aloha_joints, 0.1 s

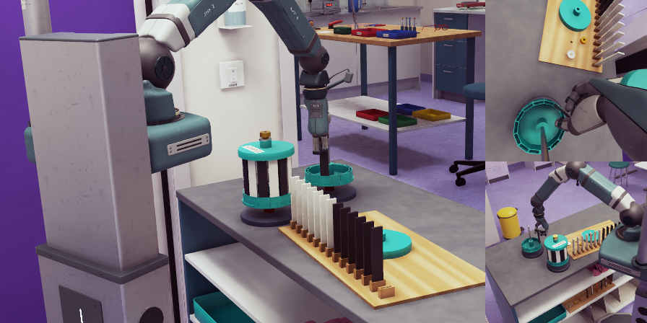R joints -1 53 84 44 155, 661 7 160, 54 26 -80, -72 -34 -60, 4, tips 15 38 124, 22 55 98, 4 58 103. Torso joints 767. Base. Camera -900 -1119 628, 71 65 -25, 66 -75 -6
[-0.010, 0.923, 1.459, 0.760, 2.708, 0.04, 0.015, 0.038, 0.124, 0.022, 0.055, 0.098, 0.004, 0.058, 0.103, 0.767, 0.000, 0.000, 0.000]

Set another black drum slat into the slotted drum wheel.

[-0.011, 0.915, 1.461, 0.766, 2.708, 0.04, 0.015, 0.037, 0.124, 0.022, 0.056, 0.098, 0.004, 0.058, 0.103, 0.767, 0.000, 0.000, 0.000]
